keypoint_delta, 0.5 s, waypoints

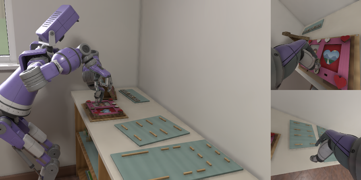R -153 409 1354, 0 100 0, 99 0 -11, 27, tips 15 18 125, 15 76 126, 6 43 74, -10 40 66. L -213 583 1633, -8 100 4, -42 0 -91, 11, tips 15 -28 125, 15 -64 126, 7 -44 71, -10 -40 63. Base. Camera 661, 1 29 96, 100 -4 0

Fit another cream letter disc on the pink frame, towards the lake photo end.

R500500500495500501504500500t500500500i500500500m499500500 L477520461506500510497500489t500495499i500506500m500500500r500500500 B500500500
